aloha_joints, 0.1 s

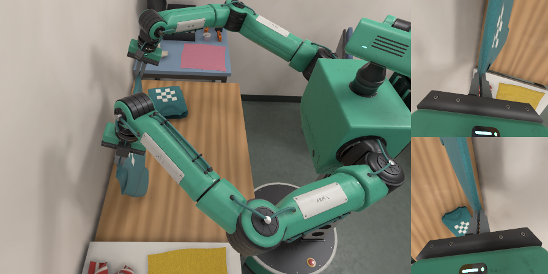R joints 106 30 -93 71 -91 85 -49, 775 -211 353, 33 0 -94, 94 0 33, 3. L joints 100 28 -81 71 80 -91 -48, 771 185 351, 33 0 -94, -94 1 -33, 4. Torso joints 627. Base. Camera 566 645 999, -5 -65 -76, -100 1 5
[1.740, 0.486, -1.415, 1.240, 1.400, -1.590, -0.843, 0.03, 1.855, 0.529, -1.618, 1.233, -1.596, 1.483, -0.863, 0.03, 0.627, 0.000, 0.000, 0.000]

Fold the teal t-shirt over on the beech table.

[1.758, 0.455, -1.407, 1.171, 1.382, -1.577, -0.881, 0.01, 1.869, 0.499, -1.610, 1.163, -1.608, 1.474, -0.902, 0.01, 0.627, 0.000, 0.000, 0.000]
